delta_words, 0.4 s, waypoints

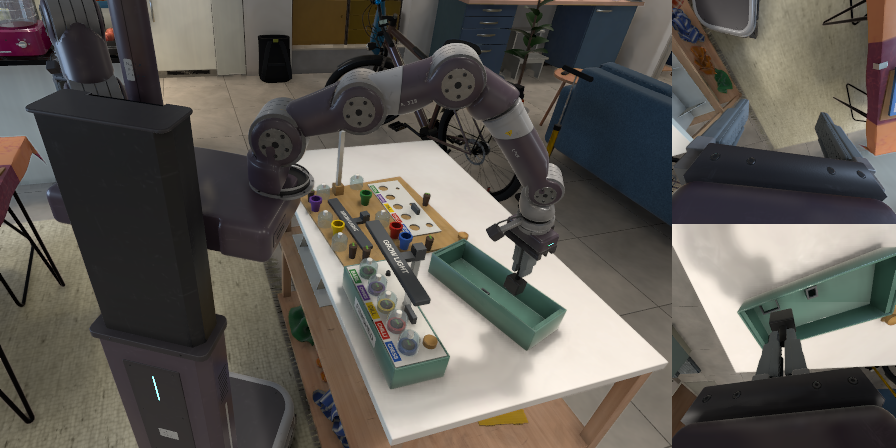R 447 631 751, 15 99 8, -45 -1 89, 10. L -655 508 1197, 0 100 0, -98 0 22, 94. Base. Camera 803, 4 58 81, 100 -6 0

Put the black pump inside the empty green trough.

R right 27 down 22 near 25 ccw 7 close 2 L right 0 B500500500
